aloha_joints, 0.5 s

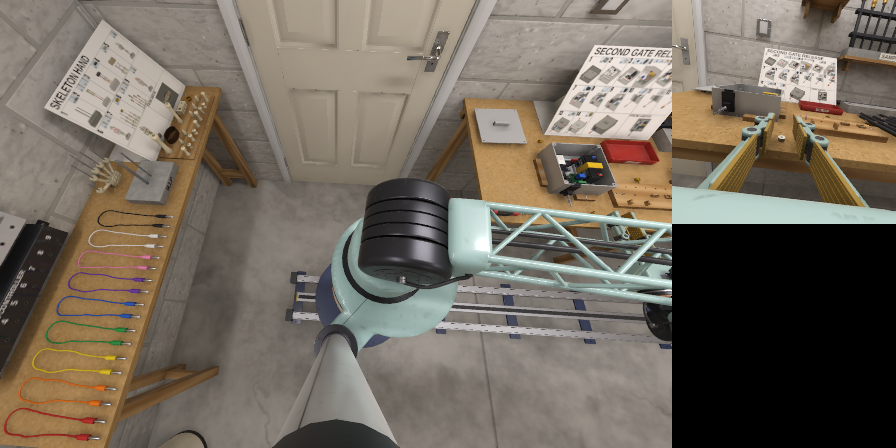R joints 145 81 78 83 87 21, -454 -748 859, 65 -75 -9, -75 -66 0, 38. Torso joints 224. Base. Head -45 69. Camera 20 170 1628, 26 -26 -93, -71 -71 0
[2.530, 1.412, 1.358, 1.441, 1.525, 0.371, 0.22, 0.224, 0.000, 0.000, 0.000, -0.787, 1.199]

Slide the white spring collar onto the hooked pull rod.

[2.530, 1.441, 1.332, 1.439, 1.527, 0.368, 0.16, 0.224, 0.000, 0.000, 0.000, -0.787, 1.199]
